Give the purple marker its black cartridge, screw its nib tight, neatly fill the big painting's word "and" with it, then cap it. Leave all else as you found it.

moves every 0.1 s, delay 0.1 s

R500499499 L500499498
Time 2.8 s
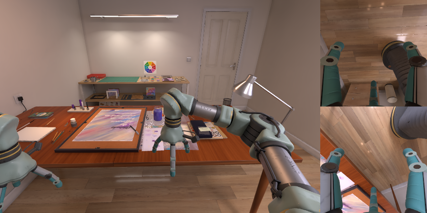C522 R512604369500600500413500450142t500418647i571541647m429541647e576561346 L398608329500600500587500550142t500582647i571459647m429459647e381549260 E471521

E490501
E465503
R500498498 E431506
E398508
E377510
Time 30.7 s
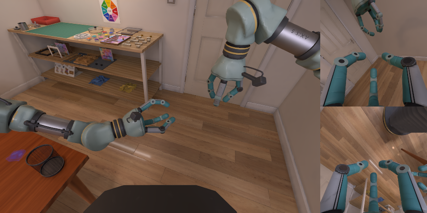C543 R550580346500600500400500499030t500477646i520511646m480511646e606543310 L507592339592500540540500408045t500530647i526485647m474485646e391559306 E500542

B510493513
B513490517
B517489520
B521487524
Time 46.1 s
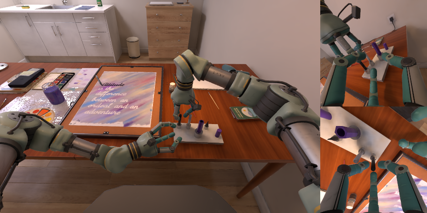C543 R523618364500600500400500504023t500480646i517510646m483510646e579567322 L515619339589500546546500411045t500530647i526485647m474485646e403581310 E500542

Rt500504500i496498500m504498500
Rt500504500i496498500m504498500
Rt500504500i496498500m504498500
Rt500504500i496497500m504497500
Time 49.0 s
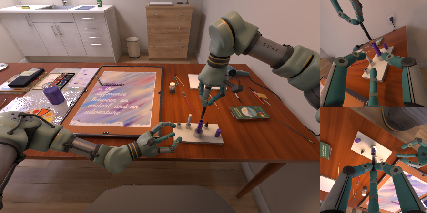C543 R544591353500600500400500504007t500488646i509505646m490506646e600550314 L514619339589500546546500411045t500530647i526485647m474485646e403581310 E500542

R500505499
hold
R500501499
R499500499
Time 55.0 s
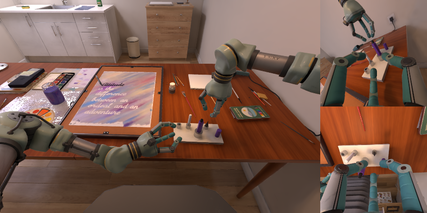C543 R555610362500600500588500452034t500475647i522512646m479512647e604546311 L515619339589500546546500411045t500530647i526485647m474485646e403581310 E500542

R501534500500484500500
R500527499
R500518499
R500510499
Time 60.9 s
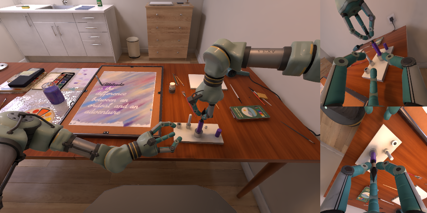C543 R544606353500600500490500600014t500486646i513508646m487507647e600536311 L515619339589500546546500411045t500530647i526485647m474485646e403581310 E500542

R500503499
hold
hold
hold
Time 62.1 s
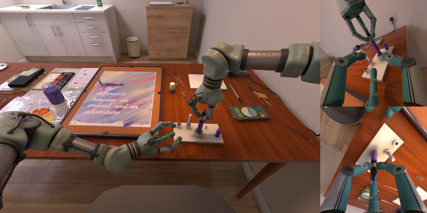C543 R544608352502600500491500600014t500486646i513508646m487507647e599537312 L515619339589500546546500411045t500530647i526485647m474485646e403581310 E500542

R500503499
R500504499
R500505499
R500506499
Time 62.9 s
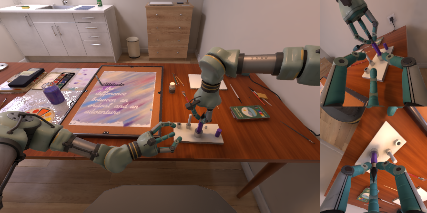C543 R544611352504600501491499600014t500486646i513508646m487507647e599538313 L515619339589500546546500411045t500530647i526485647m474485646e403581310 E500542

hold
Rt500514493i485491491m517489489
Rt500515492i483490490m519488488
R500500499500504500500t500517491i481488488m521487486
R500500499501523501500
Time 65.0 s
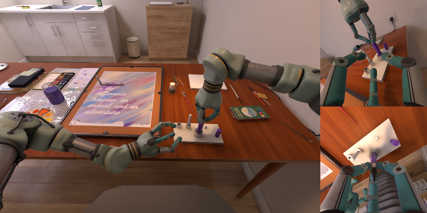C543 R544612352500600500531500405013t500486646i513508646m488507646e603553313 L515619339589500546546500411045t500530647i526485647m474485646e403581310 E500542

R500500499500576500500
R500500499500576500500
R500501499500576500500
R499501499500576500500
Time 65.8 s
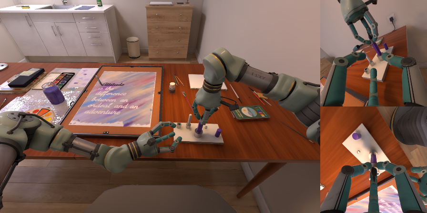C543 R544612352500600500403500476013t500486646i513508646m488507646e602564314 L515619339589500546546500411045t500530647i526485647m474485646e403581310 E500542

R500501499500576500500e498510500
R500501499500576500500
R500500499500573500500
R500501499500554500500
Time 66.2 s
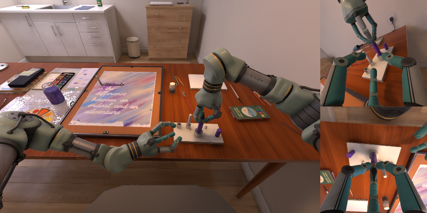C543 R544612352500600500416500555013t500486646i513508646m488507646e601568314 L515619339589500546546500411045t500530647i526485647m474485646e403581310 E500542

hold
hold
hold
hold
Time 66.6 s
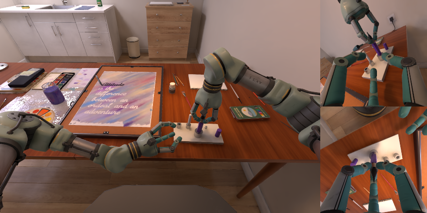C543 R544612352500600500442500581013t500486646i513508646m488507646e600570314 L515619339589500546546500411045t500530647i526485647m474485646e403581310 E500542

hold
R500499499
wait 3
R500499499i480490488m520486487
hold
hold
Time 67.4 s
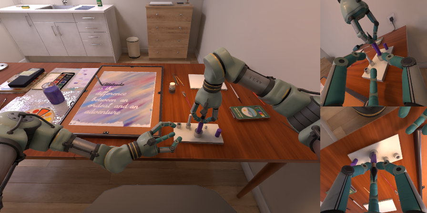C543 R544612352500600500442500581013t500486646i513508646m488507646e600570314 L515619339589500546546500411045t500530647i526485647m474485646e403581310 E500542

hold
Rt500512494i486492492m515490491
R500500499500499500500t500504498i496498498m504497498
R500500499500496500500t500499500i501500500m499500500
R500500499500490500500t500498500i502501500m498501500
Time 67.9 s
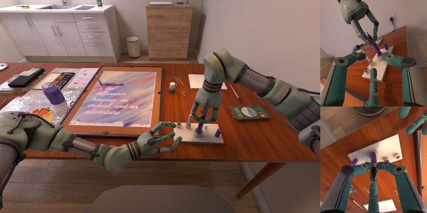C543 R544612352500600500441500581016t500485646i514509646m486508647e600570314 L515619339589500546546500411045t500530647i526485647m474485646e403581310 E500542

R500500499500471500500t500497500i503501500m498501500
R500500499500451500500t500497500i503502500m498502500
R499499498500435500500m498501500
R499498498500428500500t500498500i501500500m498502500
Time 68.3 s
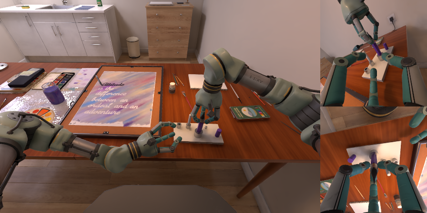C543 R544612352500600500418500558022t500482647i517510646m484509647e601568314 L515619339589500546546500411045t500530647i526485647m474485646e403581310 E500542

R499498498500426500500t500498500
R500498499500425500500
R500498499500425500500i500500501
R500499499500425500500
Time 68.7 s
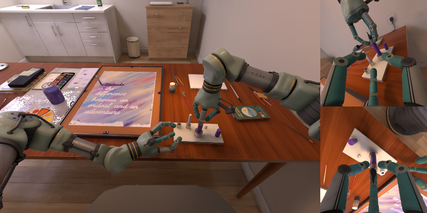C543 R544612352500600500402500481025t500480647i518510646m483510647e602562313 L515619339589500546546500411045t500530647i526485647m474485646e403581310 E500542

R500499498500425500500
R500499498500425500500
R500498498500425500500
R500498499500425500500
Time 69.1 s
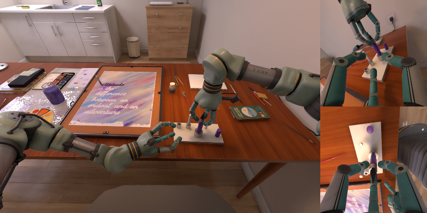C543 R544612352500600500446500416025t500480647i518510647m483510647e603557313 L515619339589500546546500411045t500530647i526485647m474485646e403581310 E500542

R500498499500425500500
R501499499500425500500
R500499499500425500500
R500498499500425500500
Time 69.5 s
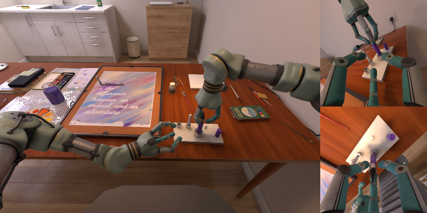C543 R544612352500600500525500403025t500480647i518510647m483510647e603551313 L515619339589500546546500411045t500530647i526485647m474485646e403581310 E500542

R500498499500425500500
R500498499500425500500
R500499499500425500500e498492500
R500499499500424500500
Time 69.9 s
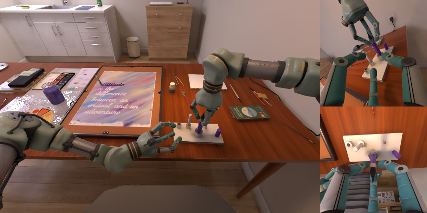C543 R544612352500600500587500451025t500480647i518510647m483510647e602547312 L515619339589500546546500411045t500530647i526485647m474485646e403581310 E500542

R500499500500424500500
R500499499500428500500t500504500i496498500m504497500
R500498499500446500500t500505500i495497500m505497500
R500499499500466500500t500505500i495497500m505497500
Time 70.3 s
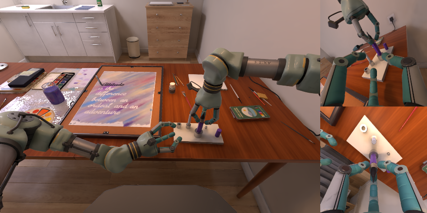C543 R544612352500600500596500529021t500482647i516509647m484509647e602544312 L515619339589500546546500411045t500530647i526485647m474485646e403581310 E500542

R500498499t500500499i495497500m505497500
Rt500504498i494497497m505497497
Rt500511495i487492492m513493492
Rt500517492i480488487m520489487
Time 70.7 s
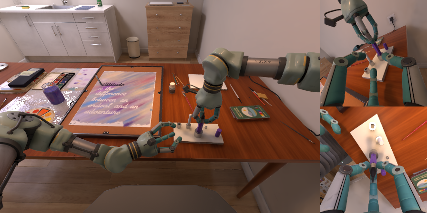C543 R544612352500600500587500549016t500483646i513508647m487507647e601543312 L515619339589500546546500411045t500530647i526485647m474485646e403581310 E500542

Rt500518491i479487486m521488486
hold
R500499499500513500500i480486486
R500499499500535500500m519489487
R500499499500556500500
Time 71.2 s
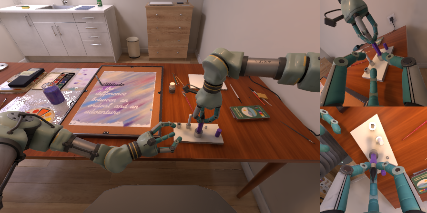C543 R544612352500600500588500547013t500484646i512508647m488507646e601543312 L515619339589500546546500411045t500530647i526485647m474485646e403581310 E500542

R500499499500570500500
R500499498500575500500
R500499498500576500500
R500499498500577500500i481485486
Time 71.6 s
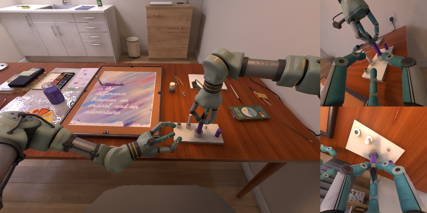C543 R544612352500600500599500483013t500484646i512508647m489507646e602545312 L515619339589500546546500411045t500530647i526485647m474485646e403581310 E500542

R500499499500577500500
R500499499500577500500
R500499499500577499500
R499499499500577499500e499518502
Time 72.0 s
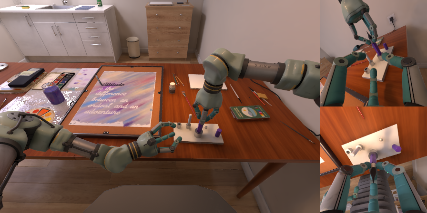C543 R544612352500600500554500416013t500484646i513508647m489507646e603549313 L515619339589500546546500411045t500530647i526485647m474485646e403581310 E500542

R499499499500577500500
R499499499500577500500
R500499499500577500500i481485486m518488488
R500499499500577500500
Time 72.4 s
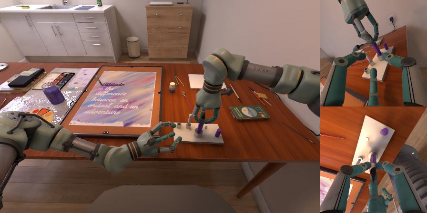C543 R544612352500600500464500407013t500484646i513508647m489507646e603556313 L515619339589500546546500411045t500530647i526485647m474485646e403581310 E500542

R500499499500577500500
R500499499500577500500
R500499499500577500500
R500499499500577500500
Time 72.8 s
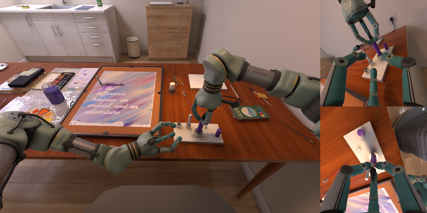C543 R544612352500600500407500464013t500484646i513507647m489507646e602561313 L515619339589500546546500411045t500530647i526485647m474485646e403581310 E500542

R500499499500577500500
R500499499500577500500
R500499499500577500500i481485486m517488489
R500499499500565500500
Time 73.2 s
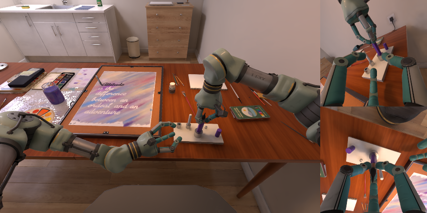C543 R544612352500600500411500546013t500484646i513507647m489507646e601567313 L515619339589500546546500411045t500530647i526485647m474485646e403581310 E500542

R500499499500543500500
hold
hold
hold
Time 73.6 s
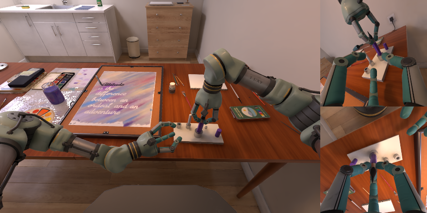C543 R544612352500600500441500581013t500484646i513507647m488506646e601569313 L515619339589500546546500411045t500530647i526485647m474485646e403581310 E500542

hold
R500498499t500513494i485488490m513491492
R500498499500498500500t500505498i495496497m505497498
R500498499500495500500t500499500i501500500m499500500
R500498499500489500500t500498500i502501500m498501500
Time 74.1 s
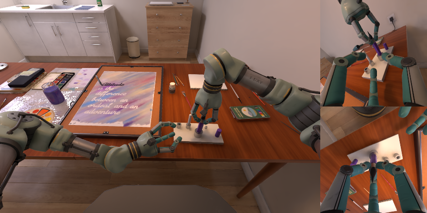C543 R544612352500600500441500581016t500483647i514508647m488507647e601569313 L515619339589500546546500411045t500530647i526485647m474485646e403581310 E500542

R500498499500471500500t500497500i502501500m497501500e499496501
R499498499500451500500t500497499i502501499m498502499
R499499498500436500500t500498500i502501500
R499499498500428500500t500500499i502502500m497502500
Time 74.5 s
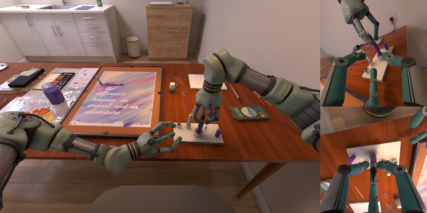C543 R544612352500600500418500558021t500479646i516509647m485508646e601568313 L515619339589500546546500411045t500530647i526485647m474485646e403581310 E500542

R500499498500426500500t500501500
R500498499500425500500i501501500
R500498499500425500500t500500501
R500498499500425500500
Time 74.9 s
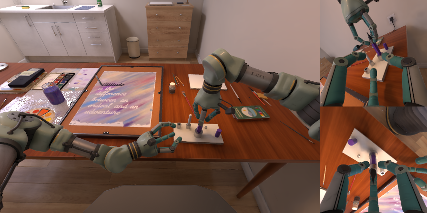C543 R544612352500600500402500482024t500480646i518510647m483510646e602562313 L515619339589500546546500411045t500530647i526485647m474485646e403581310 E500542

R500499498500425500500
R500499498500425500500
R500499499500425500500
R501499499500425500500
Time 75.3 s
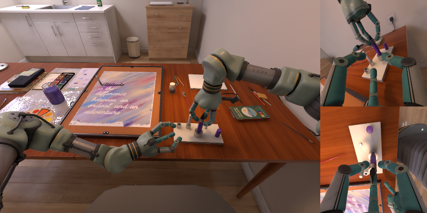C543 R544613352500600500446500416025t500480647i518510647m483510646e602557313 L515619339589500546546500411045t500530647i526485647m474485646e403581310 E500542

R501498499500425500500
R501498499500425501500
R500498499500425500500
R500498499500425500500
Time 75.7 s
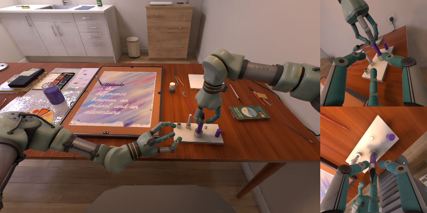C543 R544612352500600500524500403025t500480647i518510647m483510646e603551313 L515619339589500546546500411045t500530647i526485647m474485646e403581310 E500542

R500499499500425500500
R500499499500424500500
R500499499500424500500
R500498499500425500500
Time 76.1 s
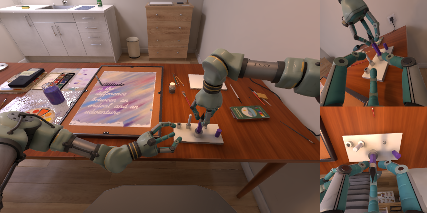C543 R544612352500600500592500461025t500480647i518510647m483510646e602546312 L515619339589500546546500411045t500530647i526485647m474485646e403581310 E500542

R500498499500425500500
R500498499500428500500t500505500i496498500m503498501e496493501
R500499499500445500500t500506500i495497500
R500499499500466500500t500506500m504498500
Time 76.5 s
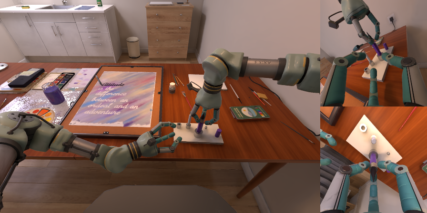C543 R544612352500600500596500529021t500482647i516509647m484509647e602543312 L515619339589500546546500411045t500530647i526485647m474485646e403581310 E500542

R500499499i495497500m506497500
Rt500502499i498498499m502499499
Rt500509496i491494495m510495495
Rt500515492i483489489m517490489
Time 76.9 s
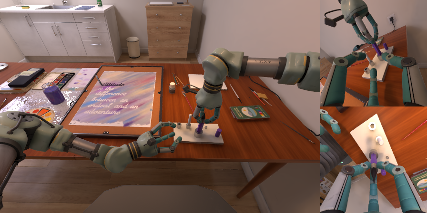C543 R544612352500600500588500548016t500485648i514509648m486508648e601542312 L515619339589500546546500411045t500530647i526485647m474485646e403581310 E500542

Rt500519489i478487485m522487485
Rt500513494i485490491m515491491
R500498499500512500500t500512494
R500498499500534500500
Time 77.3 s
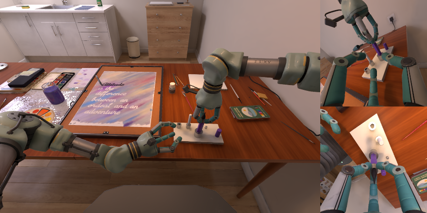C543 R544612352500600500588500548014t500486647i513508647m487507647e601542312 L515619339589500546546500411045t500530647i526485647m474485646e403581310 E500542

R500499499500556500500
R500499499500570500500
R500499498500575500500
R500499498500577500500t500514492i482490489m516489489
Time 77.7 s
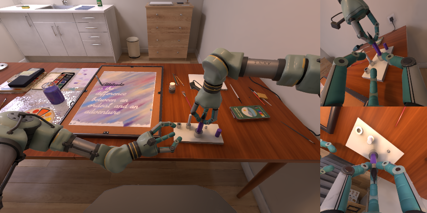C543 R544612352500600500600500494014t500486647i513507647m487508646e602544312 L515619339589500546546500411045t500530647i526485647m474485646e403581310 E500542

R500499498501577500500t500516491i480489487m518488488
R500499499501577500500t500518491i478488486m520487487
R499499498500577500500
R499499499500577500500t500517491
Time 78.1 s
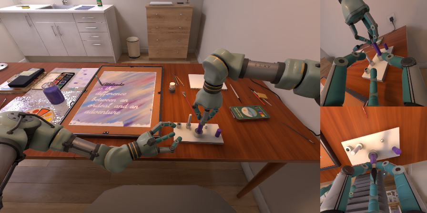C543 R544612352500600500562500422013t500486646i513507646m487508646e603548312 L515619339589500546546500411045t500530647i526485647m474485646e403581310 E500542

R499499498500577500500
R500499499500577500500e499519502
R500499499500577500500
R500499499500577500500
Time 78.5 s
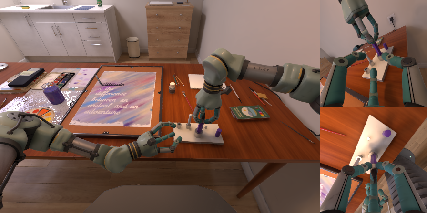C543 R544612352500600500473500404013t500486647i513507646m487508646e603554313 L515619339589500546546500411045t500530647i526485647m474485646e403581310 E500542

R499499499500577500500
R499499499500577500500
R499499499500577500500
R500499499500577500500
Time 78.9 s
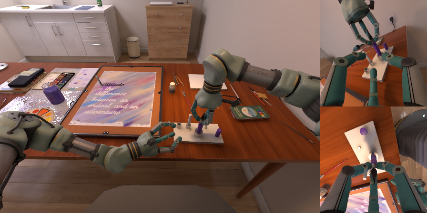C543 R544612352500600500416500446013t500486647i513507646m487508646e603558313 L515619339589500546546500411045t500530647i526485647m474485646e403581310 E500542

R500499499500577500500
R500499499500577500500
R500499499500577500500
R500499499500577500500
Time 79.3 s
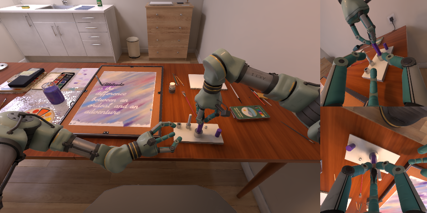C543 R544612352500600500404500526013t500486647i513507646m487508646e602564313 L515619339589500546546500411045t500530647i526485647m474485646e403581310 E500542

R500498500500565500500
R500499499500542500500
R500499499500521500500
Rt500512494i484492491m513490492
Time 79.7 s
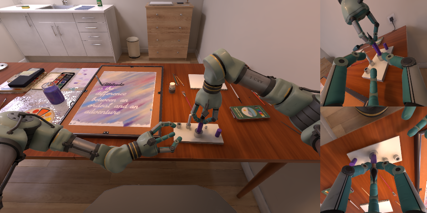C543 R544613352500600500440500580013t500486647i513508646m487508646e601569313 L515619339589500546546500411045t500530647i526485647m474485646e403581310 E500542

hold
hold
R500498499500499500500t500509495i488493493m510492494
R500498499500498500500t500503498i496498498m504497498
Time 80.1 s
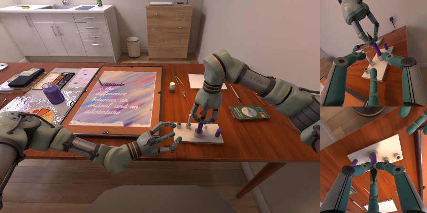C543 R544613352500600500442500582014t500486647i513508647m487507646e601569313 L515619339589500546546500411045t500530647i526485647m474485646e403581310 E500542

R500498499500495500500t500499500i501500500m500501500
R500498499500489500500t500498500i502501500m498501500
R500498499500472500500t500497500i502501500m497502500
R500499499500453500500t500496500i503502500m497502500
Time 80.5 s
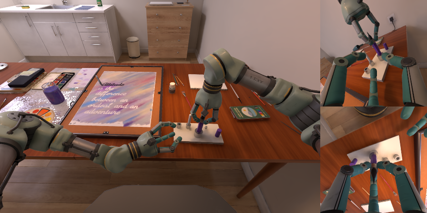C543 R544612352500600500437500578018t500483647i515509647m485509647e601569313 L515619339589500546546500411045t500530647i526485647m474485646e403581310 E500542

R500499499500437500500e502488500
R500499499500430500500
R499498499500427500500
R500498498500427500500
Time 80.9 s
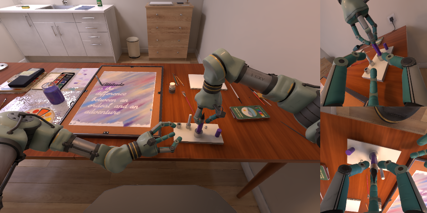C543 R544613352500600500401500514025t500480647i518511647m483510647e602564313 L515619339589500546546500411045t500530647i526485647m474485646e403581310 E500542

R500498498500427500500
R500499498500427500500
R500499498500427500500
R500499499500427500500
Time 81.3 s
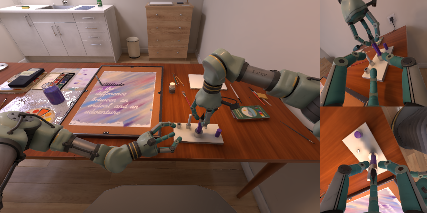C543 R544613352500600500415500447025t500480647i518511647m483510647e602559313 L515619339589500546546500411045t500530647i526485647m474485646e403581310 E500542

R500498499500427500500
R500499499500427500500
R500498499500427500500
R500499499500427500500
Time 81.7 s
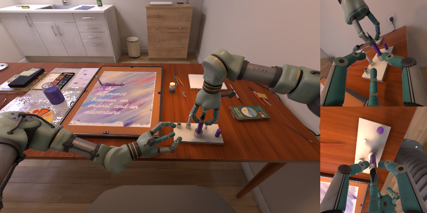C543 R544613352500600500478500402025t500480647i518511647m483510647e602554313 L515619339589500546546500411045t500530647i526485647m474485646e403581310 E500542

R500498499500426500500
R500498499500426501500
R500498499500426501500
R500499499500427500500
